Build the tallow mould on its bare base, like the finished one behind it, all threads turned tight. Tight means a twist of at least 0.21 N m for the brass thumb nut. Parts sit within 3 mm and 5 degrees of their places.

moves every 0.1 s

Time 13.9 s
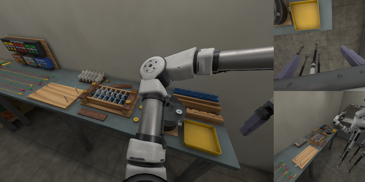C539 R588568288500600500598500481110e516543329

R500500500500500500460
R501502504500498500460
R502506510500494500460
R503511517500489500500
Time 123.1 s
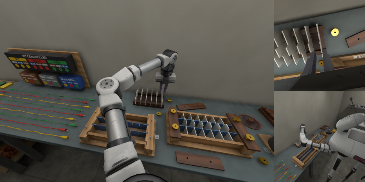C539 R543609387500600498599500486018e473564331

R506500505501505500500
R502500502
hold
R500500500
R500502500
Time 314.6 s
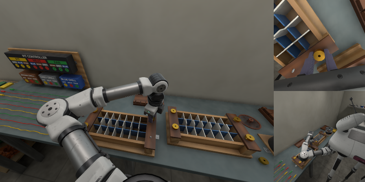C539 R520616336500600500555500583027e435570307

R500501500499558501500e501497501
R500501500500558501500e500492499
R500501500500558501500
R500501500500559501500
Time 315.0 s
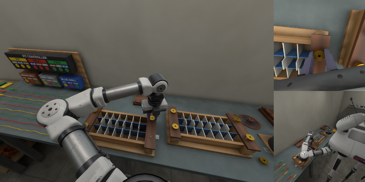C539 R519616336500600500600500505027e435570307

R500501500500559501500e501495500
R500501500500558501500e500492499
R500501500500558501500
R500501500500555501500
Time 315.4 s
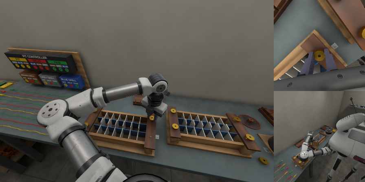C539 R519616336500600500571500429027e435571307

R500501500500536501500
hold
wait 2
R500501500500500501510
hold
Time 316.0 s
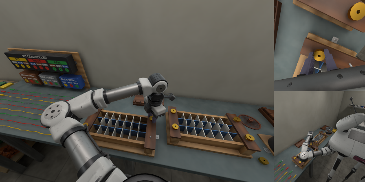C539 R519616336500600500545500411027e436573308

hold
hold
hold
hold
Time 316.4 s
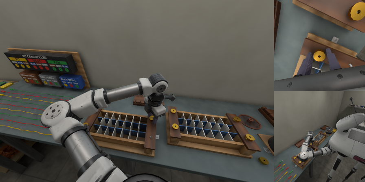C539 R519616336500600500545500411037e436573308

R500499500500487500500
R500500500500465500500
R500500500500448500500
R500500500500443500500
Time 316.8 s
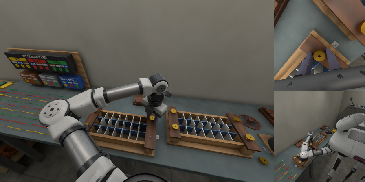C539 R519616336500600500578500437037e436570307

R500499501501442500500
R500500501501442500500
R500500500500442500500
R500500499500441499500
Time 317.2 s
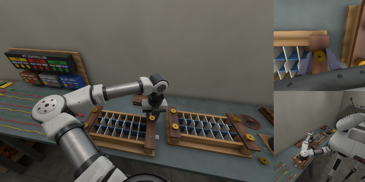C539 R519616337499600500600501505037e436563306

R500500500501441499500
R499500500501442500500
R500500500500442500500
R500500500500442500500
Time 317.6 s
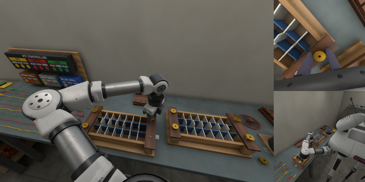C539 R519616336500600500555500584037e436556304

R500500500500441500500e503477493
R500500500500441500500e501490497
R500499500501442499500e500498498
R500500500501442499500e499501499
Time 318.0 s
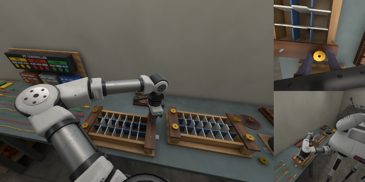C539 R519616336500600500474500597037e436551302

R500500500500442500500e500501500
R500500500500442500500e501498500
R500500500500442500500e500503501
R500500500500442500500e500499500
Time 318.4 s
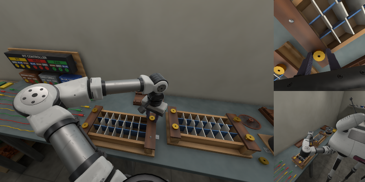C539 R519616336500600500416500555037e436551302

R500500500500442500500e499504501
R500500500500441500500e500500500
R500500500501441500500e502495499
R500500500501442500500e501499500
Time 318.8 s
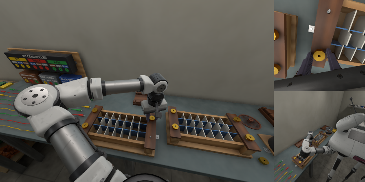C539 R519616336500600500407500464037e437550302

R500500500500442500500e501498500
R500500500500442500500e499503501
R500500500500454500500e500505502
R501500500500476500500
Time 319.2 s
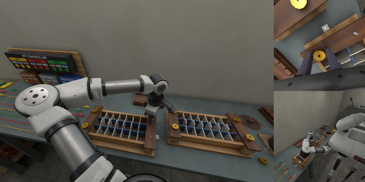C539 R519616336500600500453500412037e436552302

hold
R500500500
hold
R500500500500500500463
hold
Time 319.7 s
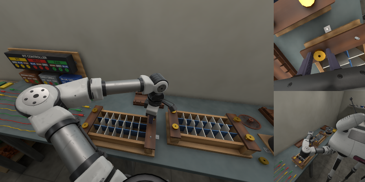C539 R520616336500600500464500407037e437551302

hold
hold
hold
hold
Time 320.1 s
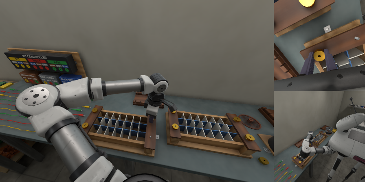C539 R520616336500600500464500407027e437551302

R500500500500513500500
R500500500500535500500
R500500500500552500500
R500500500500558500500e497522506
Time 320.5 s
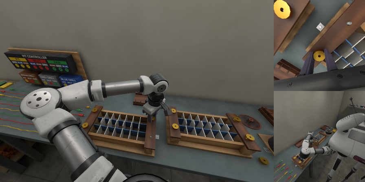C539 R519616336500600500422500438027e436555303

R500500500500558500500
R500500500499558500500
R500500500499558500500
R500500500499559500500
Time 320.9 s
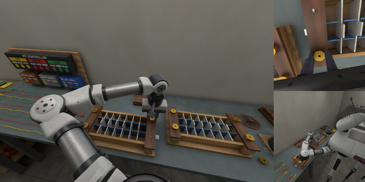C539 R519616336500600500400500506027e435563305

R500500500499559500500
R500500500499558500500e501518505
R500500500500558500500
R500500500500558500500e501508502
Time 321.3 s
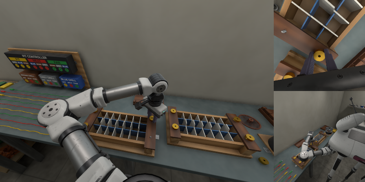C539 R519616336500600500446500584027e435570307

R500500500500559500500e500496499
R500500500500559500500
R500500500500558501500
R500500500500558501500e501494500
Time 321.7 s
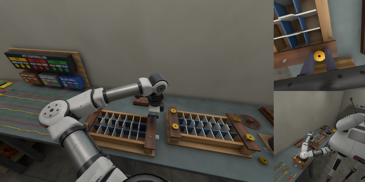C539 R519616336500600500526500597027e435571307

R500500500500558500500
R500500500499559500500
R500500500499559501500e501502502
R500500500500558501500e500492499
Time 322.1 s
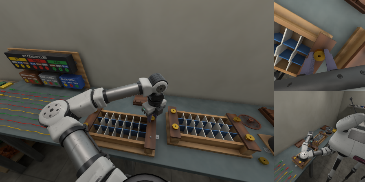C539 R520616336500600500589500545027e435571307

R500500500500558501500
R500500500500559501500e501504502
R500500500499559501500e500494500
R500500500500558501500
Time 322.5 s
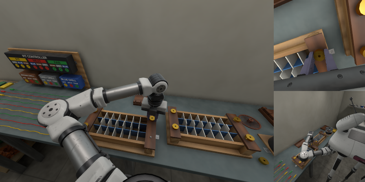C539 R520616336500600500596500473027e435570307

R500500500500558501500
R500500500500558501500
R500500500500546501500
R500500500500524501500
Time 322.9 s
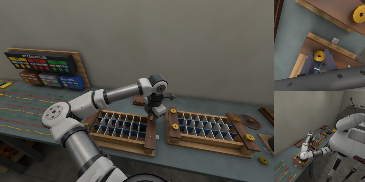C539 R519616336500600500547500412027e436574308

hold
hold
R500500500500500500510
hold
hold
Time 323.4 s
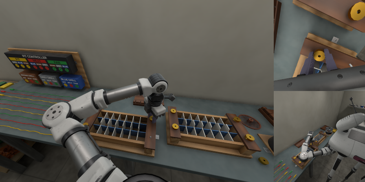C539 R519616336500600500545500411030e436574308

hold
hold
hold
R500500500500496500500
R500500500500478500500
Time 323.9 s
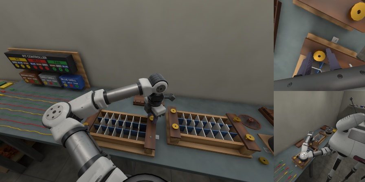C539 R519616336500600500547500412037e436574308

R500500500500459500500
R500500500500449500500
R499500500500447500500
R500500500500446500500e498482495
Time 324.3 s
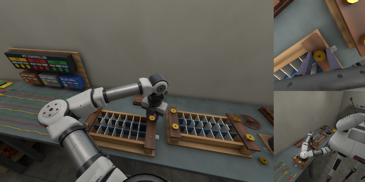C539 R519616336500600500587500450037e435570307

R500500500500446500500
R500500500500446500500
R500500500500446500500
R500500500500446500500
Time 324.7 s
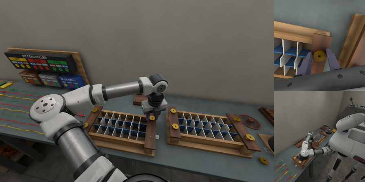C539 R519616336500600500594500534037e435562305

R500500500500446500500
R500500500500446500500
R500499500501446500500
R500499500501446500500
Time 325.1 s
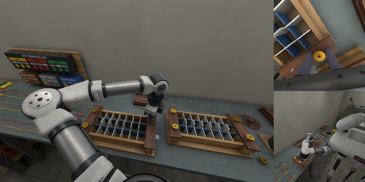C539 R520616336500600500552500586037e436555303

R500500500500446500500
R500500500500446500500e500494498
R500500500501446500500e499502500
R500500500501446500500
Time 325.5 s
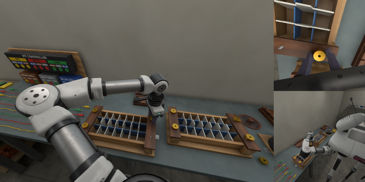C539 R519616336500600500477500597037e437551302

R500500500500447500500e499501500
R500500500500447500500e498502500
R500501500500450499500
R500500500501467500500
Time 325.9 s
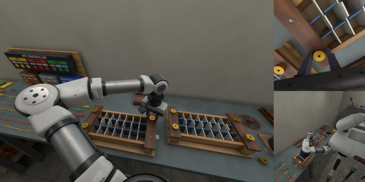C539 R520616336500600500416500554037e437550302

R500499500500487500500
R500500500500498500500
hold
R500500500500500500463
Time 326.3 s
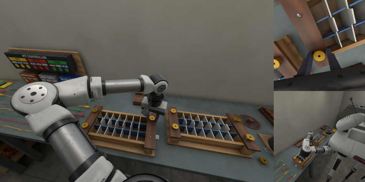C539 R520616336500600500407500536037e437549301

hold
R500500500
hold
hold
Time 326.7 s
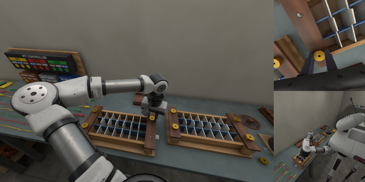C539 R520616336500600500407500536027e437549301

hold
R500500500500504500500
R500500500500521500500
R500500500500540500500
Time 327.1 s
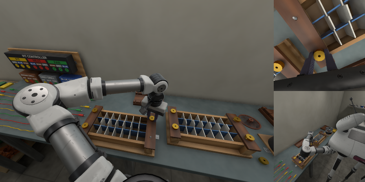C539 R520616336500600500416500554027e437550302

R500500500500550500500
R500500500500553500500
R500500500500553500500
R500500500500553500500
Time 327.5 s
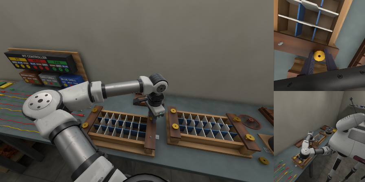C539 R520616336500600500466500594027e435557304

R500500500500552500500
R500500500500552500500
R500500500500553500500
R500500500500553501500
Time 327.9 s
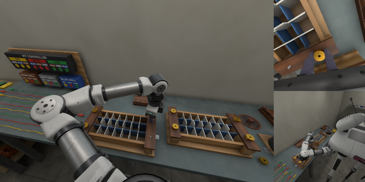C539 R519616336500600500548500588027e435564305

R500500500500553501500
R500500500500552500500
R500500500500552500500
R500500500500551500500
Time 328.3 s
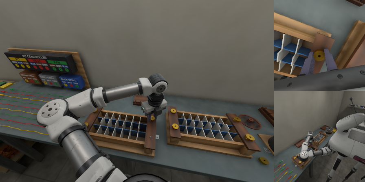C539 R519616336500600500595500531027e435570307

R500500500500541500500
R500500500500530501500e502491500
R500500500500524501500e500486498
R500500500500522501500
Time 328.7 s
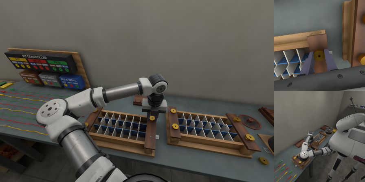C539 R519616336500600500600500492027e435569307

R500500500500514501500
R500500500500506500500
hold
hold
R500500500500500500517
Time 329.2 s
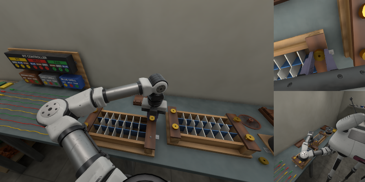C539 R519616336500600500598500480027e435569307

hold
hold
hold
hold
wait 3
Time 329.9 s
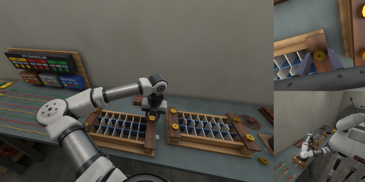C539 R519616336500600500598500480044e435569307

R500489500
R502478500
R513474499500497500500
R527477498500493500500
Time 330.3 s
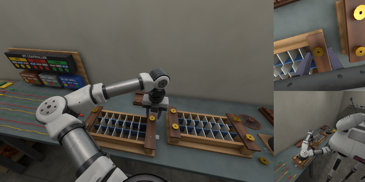C539 R520610336500600500598500480044e437565308

R542486498500489500500
R553495497500485500500
R558501496500484500500
R558502495500484500500
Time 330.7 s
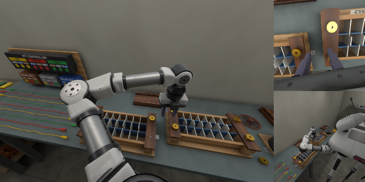C539 R542606335500600500600500501044e454558320

R558502493500484500500
R558501491500483499500
R557501488500483499500
R557501487500483499500
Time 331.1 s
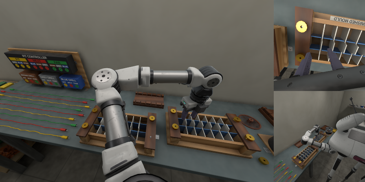C539 R563606332500600500598500521044e476552330

R556502485500483500500
R556502483500483499500
R555501480501484499500e555500505
R554501479501484499500e556507504
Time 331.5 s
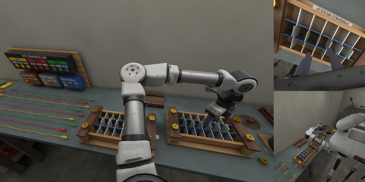C539 R589607324500600500588501547044e500550333

R554501477500483500500e556506500
R553502475500483500500
R552502473500484499500
R551501471500484499500
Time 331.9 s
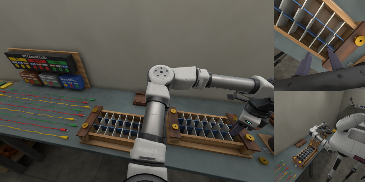C539 R611608314499600499575501567044e523551331

R550501469500484499500
R548501468500484500500
R545501469500484499500
R541501471501486499500
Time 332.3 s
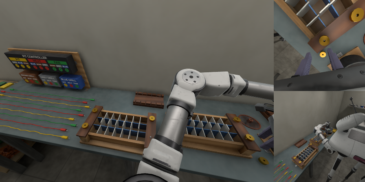C539 R629609302499600499559502580044e544551323

R533500477501489499500
R523500483500492500500
R512500492
hold
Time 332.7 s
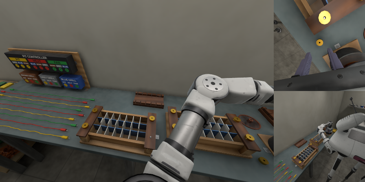C539 R642609293499600499547501589044e555552316

hold
hold
hold
R500510500
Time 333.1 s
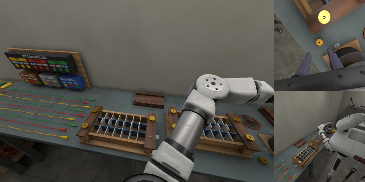C539 R642609293499600499547501588044e555552316

R500521500
R500532500
R500537500
R500537500
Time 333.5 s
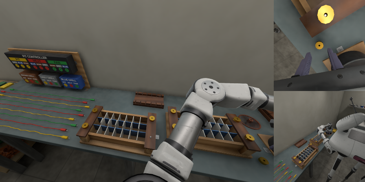C539 R642618293499600499547501588044e556557318

R500533500
R500527500
R500521500
R500517500
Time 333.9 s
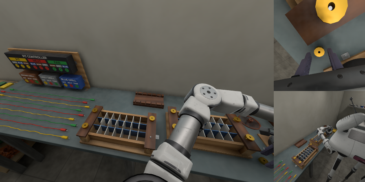C539 R642631293499600499547501588044e556563319

R500514500
R500509500
hold
hold
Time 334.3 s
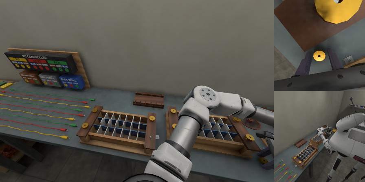C539 R642636293499600499547501588044e557565319

hold
R500500500500500500460
R500500500500500500460
R500500500500500500460
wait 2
R500500500500500500470
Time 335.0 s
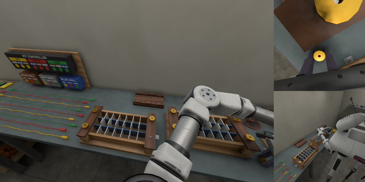C539 R642636293499600499547501588029e557565319

hold
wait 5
R500489500
R500477500
R500464500
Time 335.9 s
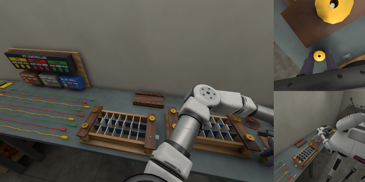C539 R642632293499600499547501588029e556563319

R500456500
R499449500500499500500
R496448500500497500500
R485459502500492500500
